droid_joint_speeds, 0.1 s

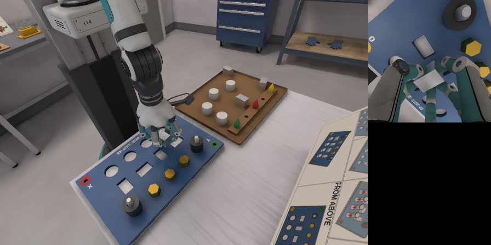R joints 14 49 106 1 25 72, 543 -117 73, 0 1 -100, 6 -100 -1, 23, tips 0 -21 146, 27 -9 145, 8 17 144, -8 16 144, -26 -8 145. Torso joints 807. Camera 874 -326 513, -51 48 -71, 74 67 -8

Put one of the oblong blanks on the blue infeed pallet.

[0.10, 0.14, -0.19, -0.10, 0.05, 0.17, 0.95, 0.000, 0.000, 0.000, 0.000, 0.000, 0.000, 0.000, 0.000, 0.000, 0.000, 0.000, 0.000, 0.000, 0.000, 0.000, 0.000]
